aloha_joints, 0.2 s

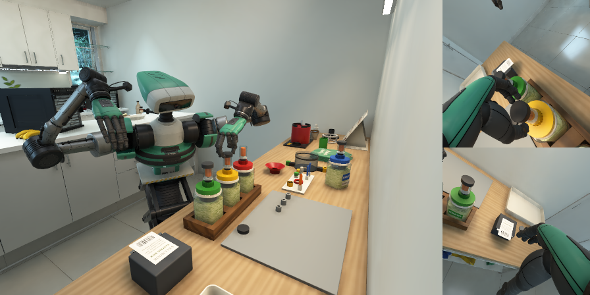R joints 101 64 -32 120 -88 110 -144, 424 -241 319, 1 -1 -100, 96 27 0, 96, tips 15 -12 123, 21 106 124, 4 106 125, -13 107 122, -28 104 102. L joints 132 59 -91 106 124 -72 -23, 479 132 240, 1 -1 -100, -30 96 -1, 45, tips 15 -17 124, 24 -77 125, 6 -77 125, -10 -42 56, -22 -41 52. Torso joints 145. Base. Camera 1198 -263 491, -86 44 -27, 46 89 -1
[2.296, 1.037, -1.587, 1.856, 2.165, -1.260, -0.404, 0.47, 0.015, -0.017, 0.124, 0.024, -0.077, 0.125, 0.006, -0.077, 0.125, -0.010, -0.042, 0.056, -0.022, -0.041, 0.052, 1.764, 1.110, -0.558, 2.095, -1.544, 1.912, -2.509, 1.00, 0.015, -0.012, 0.123, 0.021, 0.106, 0.124, 0.004, 0.106, 0.125, -0.013, 0.107, 0.122, -0.028, 0.104, 0.102, 0.145, 0.000, 0.000, 0.000]

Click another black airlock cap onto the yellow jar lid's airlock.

[2.296, 1.037, -1.586, 1.856, 2.165, -1.260, -0.404, 0.51, 0.015, -0.014, 0.124, 0.024, -0.078, 0.125, 0.006, -0.079, 0.125, -0.010, -0.041, 0.061, -0.022, -0.039, 0.055, 1.764, 1.110, -0.558, 2.095, -1.544, 1.912, -2.509, 1.00, 0.015, -0.012, 0.123, 0.021, 0.106, 0.124, 0.004, 0.106, 0.125, -0.013, 0.107, 0.122, -0.028, 0.104, 0.102, 0.145, 0.000, 0.000, 0.000]
